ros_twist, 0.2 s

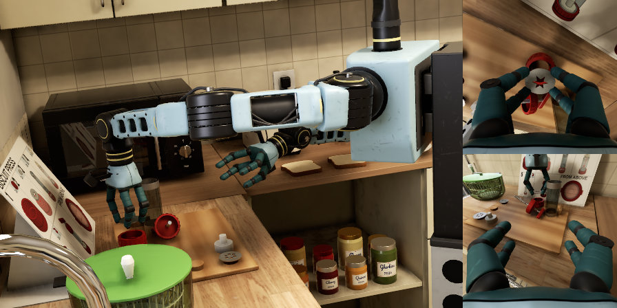R 441 66 108, 44 86 -26, 89 -46 0, 86, tips 19 -51 131, 19 51 131, -19 51 131, -19 -51 131. L 572 346 83, -1 -1 -100, 90 -43 0, 30, tips 19 23 130, 19 -23 131, -19 -23 131, -19 24 131. Base. Camera -326 1441 589, 47 -84 -26, -88 -46 -10

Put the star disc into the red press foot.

right_twist: {linear: {x: -0.002, y: 0.001, z: 0.001}, angular: {x: 0.00, y: 0.00, z: 0.00}}
right_gripper: {position: 0.087}
right_thumb: {thumb_x: 0.000, thumb_y: 0.000, thumb_z: 0.000}
right_index: {index_x: 0.000, index_y: 0.000, index_z: 0.000}
right_middle: {middle_x: 0.000, middle_y: 0.000, middle_z: 0.000}
right_ring: {ring_x: 0.000, ring_y: 0.000, ring_z: 0.000}
left_twist: {linear: {x: -0.002, y: 0.000, z: -0.007}, angular: {x: 0.00, y: 0.03, z: 0.02}}
left_gripper: {position: 0.015}
left_thumb: {thumb_x: 0.000, thumb_y: 0.000, thumb_z: 0.000}
left_index: {index_x: 0.000, index_y: 0.000, index_z: 0.000}
left_middle: {middle_x: 0.000, middle_y: 0.000, middle_z: 0.000}
left_ring: {ring_x: 0.000, ring_y: 0.000, ring_z: 0.000}
cmd_vel: {linear: {x: 0.000, y: 0.000}, angular: {z: 0.00}}
